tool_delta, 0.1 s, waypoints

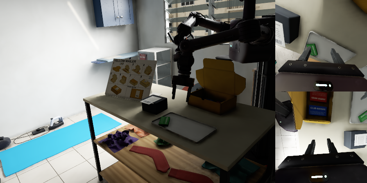R 274 344 1351, 7 97 -25, -70 -13 -70, 40. L 200 423 1072, -20 96 -17, 87 10 -48, 69. Base. Camera 1337, -3 32 95, 100 9 0

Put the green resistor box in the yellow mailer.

R500500500500500501500 L449467540501493476500 B500500500
